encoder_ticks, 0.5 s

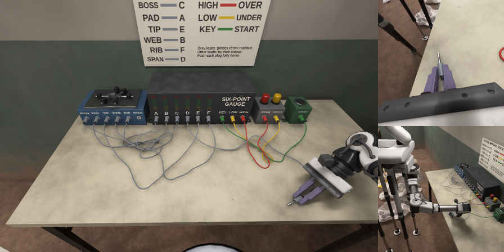R joints 79 87 -95 89 -59 108 -120, 597 -214 816, -47 46 -75, 72 70 -2, 13. Torso joints 561. Base. Head 20 44. Camera 247 28 1357, 68 24 -69, 34 -94 0
2948,3033,968,3061,1379,3278,688,13,561,0,0,2048,2271,2544

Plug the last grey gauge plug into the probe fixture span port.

2969,3072,1021,3180,1454,3267,804,0,561,0,0,2048,2271,2544
